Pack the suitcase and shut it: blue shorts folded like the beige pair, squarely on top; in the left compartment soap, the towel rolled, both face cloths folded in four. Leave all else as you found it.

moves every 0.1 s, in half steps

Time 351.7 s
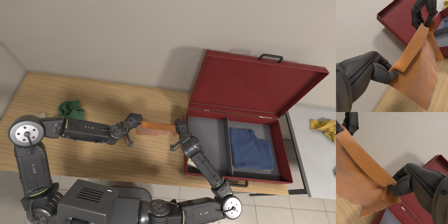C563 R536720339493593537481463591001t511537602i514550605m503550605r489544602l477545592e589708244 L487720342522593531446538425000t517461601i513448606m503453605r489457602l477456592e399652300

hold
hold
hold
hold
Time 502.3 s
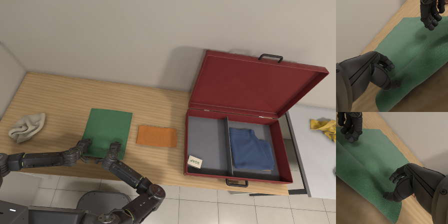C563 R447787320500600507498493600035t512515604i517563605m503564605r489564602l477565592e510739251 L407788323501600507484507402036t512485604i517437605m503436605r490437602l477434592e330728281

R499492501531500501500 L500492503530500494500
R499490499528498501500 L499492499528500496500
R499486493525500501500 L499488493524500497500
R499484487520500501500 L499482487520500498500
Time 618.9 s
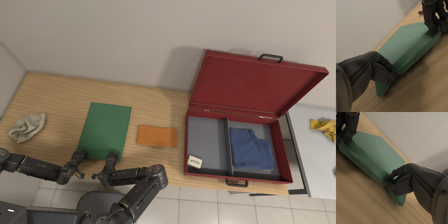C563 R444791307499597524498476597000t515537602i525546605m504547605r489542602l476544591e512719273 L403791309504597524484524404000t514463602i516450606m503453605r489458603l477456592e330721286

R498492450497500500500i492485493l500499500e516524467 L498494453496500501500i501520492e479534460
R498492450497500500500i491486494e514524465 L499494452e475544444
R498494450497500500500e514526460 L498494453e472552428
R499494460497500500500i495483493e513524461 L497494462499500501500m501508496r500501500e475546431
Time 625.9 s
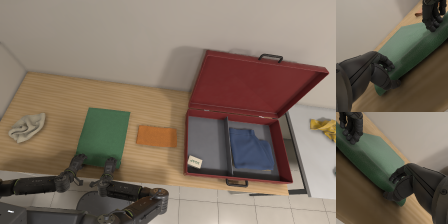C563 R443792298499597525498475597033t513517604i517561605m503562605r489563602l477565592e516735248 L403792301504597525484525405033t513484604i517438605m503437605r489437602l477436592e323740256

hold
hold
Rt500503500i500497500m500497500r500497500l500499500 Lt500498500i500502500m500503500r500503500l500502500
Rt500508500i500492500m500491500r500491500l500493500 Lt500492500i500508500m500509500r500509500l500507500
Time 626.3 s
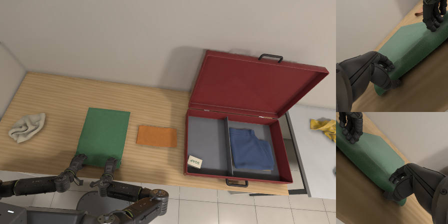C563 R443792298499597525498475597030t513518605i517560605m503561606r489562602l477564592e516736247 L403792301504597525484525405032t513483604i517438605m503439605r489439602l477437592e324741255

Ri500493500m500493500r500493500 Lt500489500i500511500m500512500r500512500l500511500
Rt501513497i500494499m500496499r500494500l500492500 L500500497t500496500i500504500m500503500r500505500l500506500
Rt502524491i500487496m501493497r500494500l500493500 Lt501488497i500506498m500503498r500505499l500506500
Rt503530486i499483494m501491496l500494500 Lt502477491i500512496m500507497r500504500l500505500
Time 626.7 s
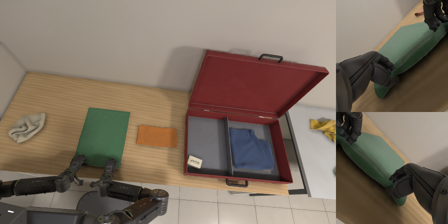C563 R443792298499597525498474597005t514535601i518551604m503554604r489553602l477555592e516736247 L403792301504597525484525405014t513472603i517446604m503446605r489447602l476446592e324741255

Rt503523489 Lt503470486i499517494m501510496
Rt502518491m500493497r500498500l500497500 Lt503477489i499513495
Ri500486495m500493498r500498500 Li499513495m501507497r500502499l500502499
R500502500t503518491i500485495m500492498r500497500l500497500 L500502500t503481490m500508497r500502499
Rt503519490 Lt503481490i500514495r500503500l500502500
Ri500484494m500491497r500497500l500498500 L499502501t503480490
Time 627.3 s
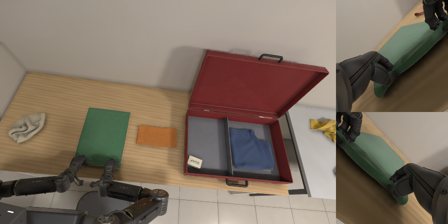C563 R443792298499597526498474597002t513537601i517551605m503552605r489549603l477549592e516736247 L403792301504597525484526405002t513464601i516450604m503449604r489452603l476451592e324741255

Rt503518491i500485494r500497500l500498500 Lt503481490
Rt502515493i500487495m500493497 Lt502483492i500513496m500508498r501502499l500502500
R501502499t502518492i499486495m501492498l500498500 Lt503482491i500514495
Rt502521490i499484494m501491497r500498499 Lt503479489i500515494m501509497r500502499
R500500500t502521489 Lt503477488i500516493m501509496r500502500l501501500
R500500500t502522488i498483493m500490496r500497499l500499500 L497500500r500502500
Ri497483493 Lm500510496r500502500
R500500500t502523488l500499500 L499500501l500501500
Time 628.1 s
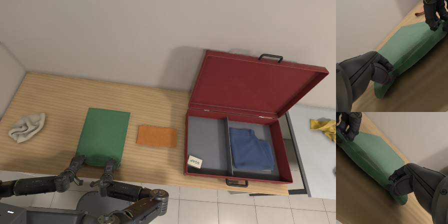C563 R443792298499597526497474597001t514537602i520549605m503550605r489545602l477546592e516736247 L403792302504597525484526405001t512464602i515450605m503450605r489455602l477454592e323741256

Rt502523487i497483493 L499500499
R500496494497500500500m501490496r501498500l500499500 L499496493497500500500i502517493
R500492489494500500500t502523487i497482492 L498492486496500501500r500501500
R499488484494500500500l500499500 L498488480493500501500
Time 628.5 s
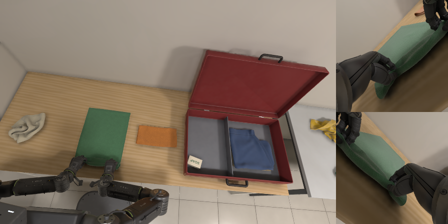C563 R443791297499597524497476597000t512537602i515550605m503549605r490544603l477545592e516735247 L403791301504597524483524404001t514464602i521451605m503451605r489455602l477454592e323740255

R499488484494500500500e503502489 L498488477t502476487m501510496r500502500l500501500e498504486
R499490487m501490496 Li495516494e498504486
R500494492497500500500 L499494490497500500500
Rt505524487 Li495516493m501511495l500501500
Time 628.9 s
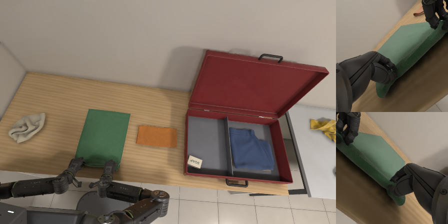C563 R443790296499598522497478598000t512537602i514550605m503549605r490543602l477545592e517736246 L403790298504598521483522404000t514464602i520451605m503452605r489457602l477455592e323741254

Rr500499500 Lt503475486i496517492r500501500
hold
Ri502481492 Li498518492
Rl500499500
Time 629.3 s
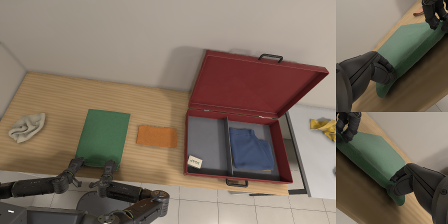C563 R443790296499598522497478598000t513537602i516550605m503549606r490543602l477545592e517736246 L403790298504598521483521404000t512464602i516451605m504452605r489458602l477456592e323741254

hold
Rm500489495
hold
R500498500
R501494507494500500500i499480492r500499500 L500494506494498503500
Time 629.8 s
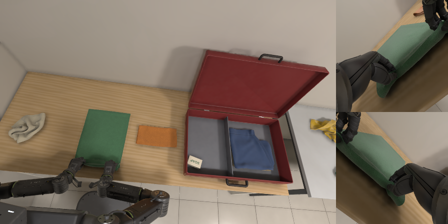C563 R443790296499598522497478598000t514537602i518550606m503548605r490543602l477544592e517735246 L403790298504598521483521404000t513464602i517451605m504451606r489458602l477456592e323741254

R501488516486500499500 L501488516487498504500
R500484524480500499500t503525486 L502484523481500503500
R502484528477500499500l500499500 L502484528479500503500
R502486531475500499500 L502486531476500503500
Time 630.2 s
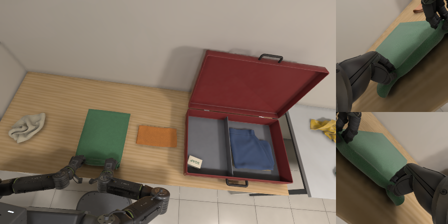C563 R443788299499599513497487599000t512537603i515550606m502547605r490542602l477544592e517734249 L403788301502599513483513402000t513464602i517451605m504451606r489458602l477456592e324740257

R501490534472500499500m502491496r500499500 L501490534472500504500
R501492537469500499500 L501492537469500504500
R501494540466500499500i502480491 L503496538466500504500
R503498541466500499500t504526485 L503498541466500504500
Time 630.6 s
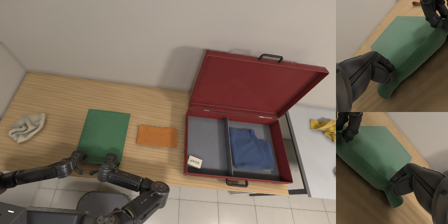C563 R444787304500600496497504600000t513536603i515549606m503547605r490541602l477543592e515732256 L403787307499600496484496401000t513464602i517452605m504452606r489458602l477456592e326738264

R503500541466500499500 L503500541466500504500
R501500540469500499500 L503500541469500504500e523476555
R500502538472500499500e482476549 L503502538473500503500e522470559
R503506538475500499500e481474550 L501506537477500505500e520466557
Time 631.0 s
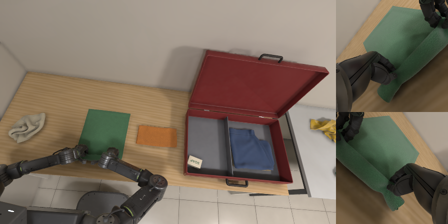C563 R444787310501598478497522597000t513536603i516549606m503547606r490541602l477543592e512729263 L404787313497598478484478404000t513465603i517452605m504452605r489458602l477456592e330735272

R501510537477500499500e481474547 L501508537479500503500e522472550
R503510533483500499500e483482535 L502510531484500504500e518476540
R502508528e486490524 L502508528e514480530
R502506523e489496515 L502508523e509482524
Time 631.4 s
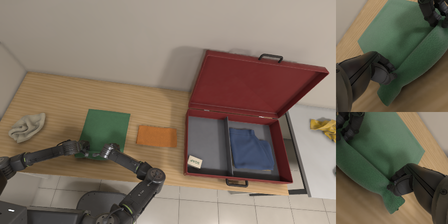C563 R444789316501595467497533595000t513536603i516549606m503547606r490541602l477543592e509726269 L404789318495595469484468407000t513465603i517452605m504452605r489458602l477456592e333731279

R502506517 L501506518t504475486e506486519
R499504514511500500500t502519490i500485494m500494496r499503500l500502500 L499504514509500498500t503481491i500512495m499507497r500498500l499498500e500492508
R500502511520500501500t500503498i501496498m500501499r500506500l499507500 L500502511519500497500t501497498i500503498m499500498r500493500l499493500
R500500508528500501500t499490501i501504499m500507499r500515501l499512500 L500500508526500495500t500509502i500495500m499494500r500489500l500490500
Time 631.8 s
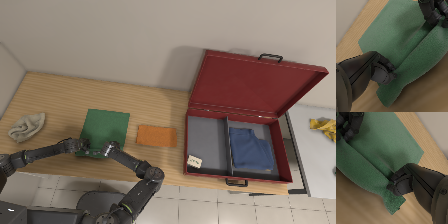C563 R445790319501596471497529596000t513536603i516550606m503548605r489543602l477545592e509726270 L404790321495596472484471406001t513465603i518451605m503451605r489456602l476454592e333729281

R501500504531500501500t499487502i501505500m501507500r500512500l500511500 L501498504530500494500t500512502i500494500m500494500r500492500
R500500503531500501500t499487502i501505500m501507500 L500498503531500496500t500513502i500494500m500494500r500493500l500494500
R500498503531500501500t500491501i500502500m500502500r500502499 L500498503531500496500t500506501i500498500m500499500r500498500l500497500
R499498501530500503500t500491500i500505500m500505500r500505500l501506500 L500498503530500494500t500506500i500495500m500495500r500493500l500493500
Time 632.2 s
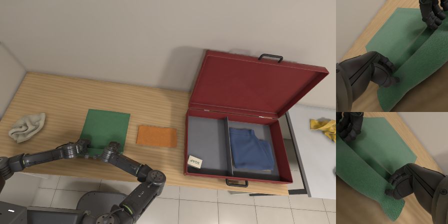C563 R445790320500599487497513599019t512523604i518555605m504555605r489555602l477556592e511728266 L404790323498599488484488402019t513477605i518445605m503445605r489446602l477445592e331731278

R500496503528500501500t500488500i500508500m500508500r500508500l500509500 L500496503528500496500t500507500i500492500m500492500r500491500l500491500
R501496501525500501500t501489500m500507500r500508500 L500496503526500495500l500492500
R500494503525500501500t501491500 L501496501524500497500t500505500
R501496501525500501500 L500496500524500497500
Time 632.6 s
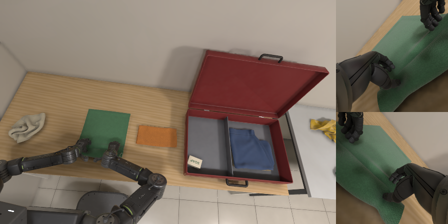C563 R445789322500600502497498600038t513512604i518562605m504562605r489563602l477564592e512730263 L405790324500600503483503401033t513483604i518438605m503437605r489438602l477436592e329733275

R499496501525500501500t500498500 L500496500526500495500
R499496501525500501500 L500496503526500495500
R499496501525500501500t500502500e502508487 L500496503524500497500e495506488
Rt500503500 L501496501517500498500
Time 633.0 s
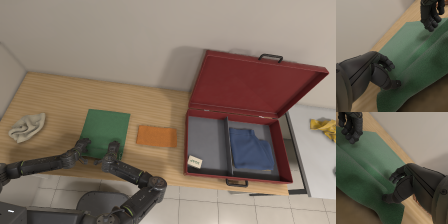C563 R445789323499599516497484599040t513510604i518563605m504562605r489563602l477564592e512731260 L405789325503599516484517403035t513485605i518437605m503437605r489437602l477436592e328734272

Rt500505500
Rt500505500 L500498500504500499500
Rt499505500 L499498499t500499500
hold
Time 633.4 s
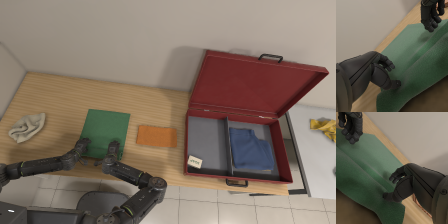C563 R445789323499598520497480598035t513515604i518563605m504562605r489563602l477564592e513731260 L405789325503598521484521404035t513485605i518437605m503437605r489437602l477436592e328734271

Rt499503500
Rt500501500
R500494497t500499500i500501500m500501500r500501500l500501500
R500488497503500500500
R500480497
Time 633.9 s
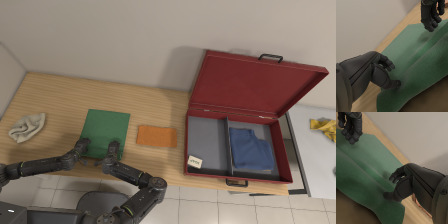C563 R445788323499598521497479598034t512516604i518563605m504563605r489564602l477565592e513731260 L405789325504598521484521404034t513484605i518437605m503437605r489437602l477436592e328734271

R500476494504500499500
R499476490506500500500
R498476483508500500500
R498478474510500502500
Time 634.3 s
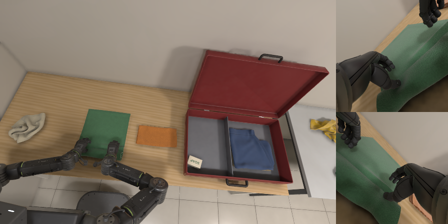C563 R445784322499597524497476597035t512516604i518564605m504563605r489564602l477565592e514731259 L405789325504598521484521404034t513484605i518437605m503437605r489437602l477436592e328734271

R498482469511500500500
R497488465511500500500
R497496462511500500500
R497502459511500500500
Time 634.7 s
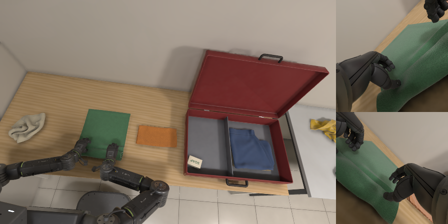C563 R444782317499596530497470596035t512516604i518564605m504563605r489564602l477565592e515732255 L405789325504598521484521404034t513484605i518437605m503437605r489437602l477436592e328734271

R498506456508500500500
R499508460508500500500e502508482
hold
R499502487
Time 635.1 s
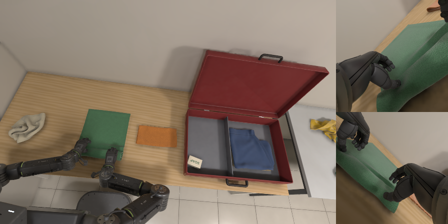C563 R444783311499594534498466594035t512516604i518564605m504563605r489564602l477565592e516733252 L405788325504598521484521404034t513484605i518437605m503437605r489437602l477436592e328735271

hold
hold
R499512496497500500500
R499526496494500500500
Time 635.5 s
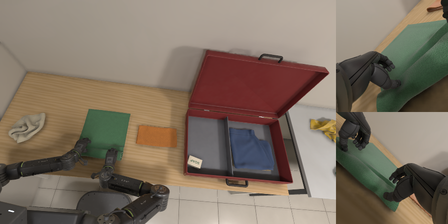C563 R444784310499594534497466594035t512516604i518564605m504563605r489564602l477565592e516733251 L405788325504598521484521404034t513484605i518437605m503437605r489437602l477436592e328735271

R499536496492500500500
R499536496
R499528496494500500500
R500520497
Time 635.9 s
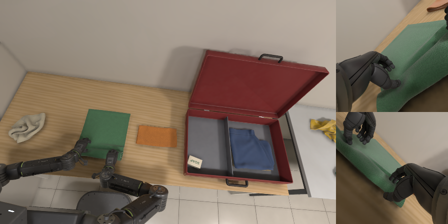C563 R444790310499595530497470595035t512516604i518564605m504563605r489564602l477565592e515735251 L405789325504598521484521404034t513484605i518437605m503437605r489437602l477436592e328735271

R501514499
R500510500 L500498497t500501500i500499500m500499500r500499500l500498500
R500506500 L500484497501500499500
L499468493504500499500
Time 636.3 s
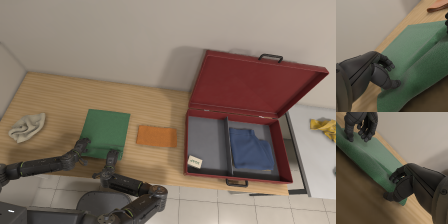C563 R444792310499595530497470595035t512516604i518564605m504563605r489564602l477565592e514735251 L405787325504598521484521404035t513484604i518436605m503436605r489437602l477434592e328734271

L498458477510500499500
Ri500499500 L497460459513500499500i500501500m500501500l500501500
L498476450513500499500
L498494450510500499500
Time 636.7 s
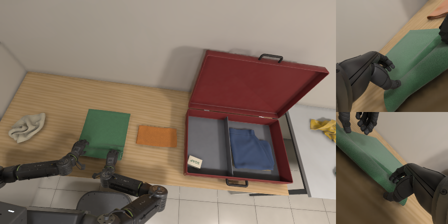C563 R444792310499595530497470595035t512516604i518563605m504563605r489564602l477565592e514735251 L404782320504596527484527405035t513485604i518437605m503437605r489436602l477435592e325734269

L498508453
L498514456504500499500e492506480
L498522469
L499530482
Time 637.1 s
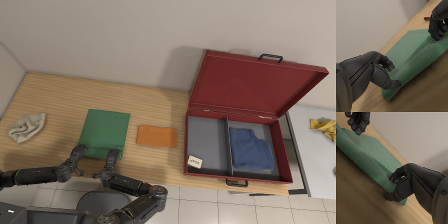C563 R444792310499595530497470595035t512516604i518563605m504563605r489564602l477565592e514735251 L404784314505595529484530406035t513485605i518437605m503437605r489436602l477435592e324736265

L500536494
L500536497
L500528500
L500520500
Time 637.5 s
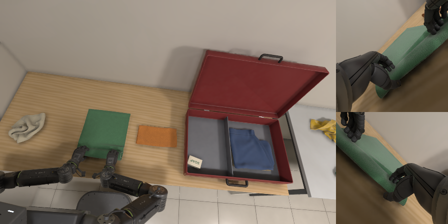C563 R444792310499595530497470595035t512516604i518563605m504563605r489564602l477565592e514735251 L404790314505595529484530406035t513485605i518437605m503437605r489436602l477435592e325737264

L500512500
L500510500
hold
hold
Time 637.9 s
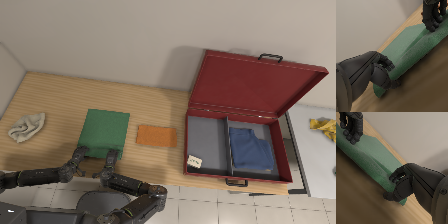C563 R444792310499595530497470595035t512516604i518563605m504563605r489564602l477565592e514735251 L404792314505595529484530406035t513484604i518437605m503437605r489436602l477435592e326738264

hold
Rt500505500i500494500m500495500r500494500l500496500 Lt500494500i500505500m500505500r500506500l500504500
R500500500t500511500i500488500m500489500r500489500l500490500 L500500500t500489500i500510500m500511500r500512500l500510500
Rt500511500m500489500r500488500l500490500 Lt500491500m500509500r500509500l500509500
Rt501507499i500495499m500499500r500494500 Lt500491498i500504499m500503499
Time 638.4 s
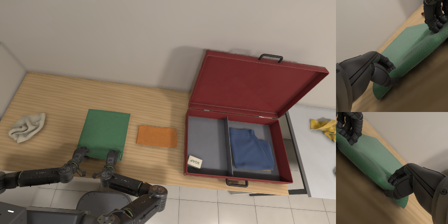C563 R444792310499595530497470595019t512523605i518554606m504555605r489554602l477556592e514735251 L404792314505595529484530406019t513477605i518445605m503445606r489446603l477444592e326738264

Rt502520493i499489496m500495498r500494500l500494500 L499500499t502479493i499511497m501506498r500504500l500505500
Rt504531486i499483493m500492496r500495500l500494500 Lt503469486i499516494m501509496r500504500l500504500
Rt504530486i499482493m500490497
Rt504521490i499484494 Li500515495m500507497r500503499l500503500
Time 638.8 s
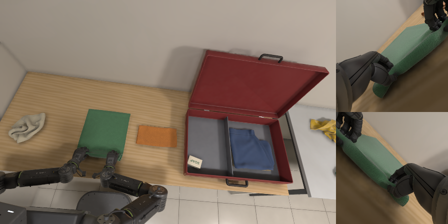C563 R444791310499595530497470595004t513536601i518552605m503553605r489550603l477550592e514735251 L404791314505595529484530406006t514466602i517447604m504448604r489449603l477448592e326738264

R501502499 L499502499
Rt503519490r500497499l500499500 Lt502479489i499516494m500508497r501503499
Rt503517492i499485495r500496499l500498500 L497502500i499516495m500508498l500502500
Rt502513495i500487496m500494498 L499502501t502481491i499515495r500503500
R503504500t502509497i500489497 Lt502482492r500503500
Rt502506498i500491497m501495499r501496499l500499500 Lt501484494i499513496m501506498r500504500l500502500
R501504501t502515494i499486495m501493498 Lt502478489i499517494m501508497
R501502501t503523488i499482493m501491497 L499502501t502476488i499518494m501509497
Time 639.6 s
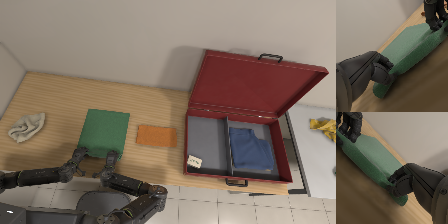C563 R444791310499595530497470595005t513534602i518551605m504551605r489548603l477547592e514735251 L404791314505595530484530406005t514466603i518447605m504449605r489452603l476452592e326738264

Rt503524487i499481492m500491496 Lt502476487i499518493r500503499
Rl500499500 L499502501i499518493m500509496
R501502501t503524487m500491496r500497500 Lt502475487i499518493m500509496r500503499l500501500
L497502500
R500500494m501490496l500499500 L497500494
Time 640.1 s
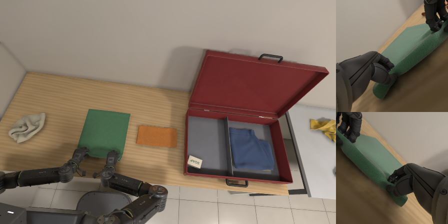C563 R444791311499595530497470595003t514535602i521550605m503551605r489547603l477546592e514735251 L404791314505595530484530406004t514466603i518448605m503450605r489453603l476453592e326738264

R499500482r500497499 L497500481i498519493m501510496r501503499l501501500
R498498472497500500500 L497498470497500500500t502475486
R499498463t502525487m500490496 L496498460
R499496460496500498500e506498492 L496496457496500501500t503474486r500503499e491500490
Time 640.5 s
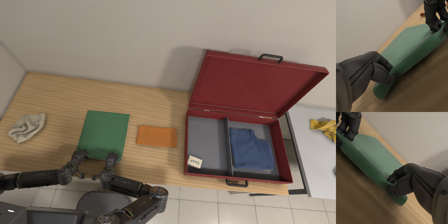C563 R444791307499596529497471596003t515535603i521550605m504551606r489546603l477546592e515735250 L404791310505596529484529406004t514466603i514449605m504450605r490453603l477454592e325738262

R497496459i496482492l500499500e506498492 L498496456i503519492l500501500e492500491
R497496459496500501500t502525486i496481492r500497499e506500489 L496496457496500501500r500503499e494504484
R499496460496500501500m500489495e505506479 L497496459m500510495e494510470
R499496460i494483493e503508473 L497494459497500500500t500473485r500503500e495516459
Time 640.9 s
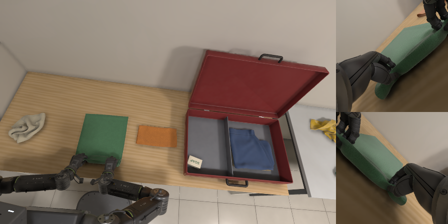C563 R443790301499596527497473596002t511535603i513548605m503550605r489544602l476545592e516735248 L403790304505596526484527405003t518466603i523450605m504451605r489454602l477455592e323739260

R499494460497500500500i502482492e503510470 L498494456497500500500i494517493e496518452
R500496467t506526486e501508475 L497496465e496514457
Ri502482492l500499500 L498498477499500501500e498510472
R500500492499500499500 Li498519492
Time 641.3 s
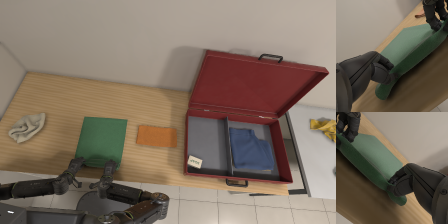C563 R443790296499597526497474597001t513535603i518548605m504550605r489544602l476544592e516737243 L403790299505597525484526405003t515466603i517449606m504451605r489456603l477455592e323741253

R500500497 L499500496
Ri496482492m500490496r501498500
Rt502527485
R499498499499500501500 L500498500
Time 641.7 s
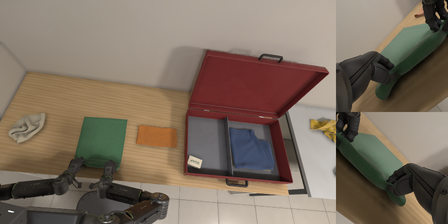C563 R443790296499597526497474597000t513535603i520547605m503548605r490542602l477544592e516737243 L403790298504597525484526405003t516466603i518449606m504451605r489456603l477455592e323741252

R500492506492500500500 L501492507493500501500e503502500
R501486516483500499500i497482492l500499500 L501486516483500502500e507504502
R502484523477500499500 L502482523476500503500
R502484528475500499500 L500482527474500505500
